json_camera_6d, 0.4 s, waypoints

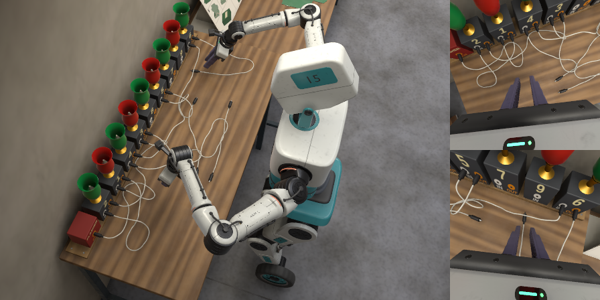R -79 -395 2215, -49 37 79, 13 -86 49, 26. L -210 109 1803, -27 35 90, 51 -73 44, 27. Base. Camera 1804, 3 -50 -87
{"right": {"position": [-0.079, -0.395, 2.215], "rotation": [-0.861, -0.342, -0.378, 0.128, -0.863, 0.489], "gripper": 0.026}, "left": {"position": [-0.210, 0.109, 1.803], "rotation": [-0.814, -0.580, -0.018, 0.514, -0.735, 0.442], "gripper": 0.027}, "base": [0.000, 0.000, 0.000]}

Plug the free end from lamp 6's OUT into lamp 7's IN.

{"right": {"position": [-0.111, -0.374, 2.255], "rotation": [-0.863, -0.331, -0.381, 0.114, -0.863, 0.492], "gripper": 0.026}, "left": {"position": [-0.210, 0.109, 1.803], "rotation": [-0.814, -0.581, -0.018, 0.514, -0.735, 0.442], "gripper": 0.027}, "base": [0.000, 0.000, 0.000]}
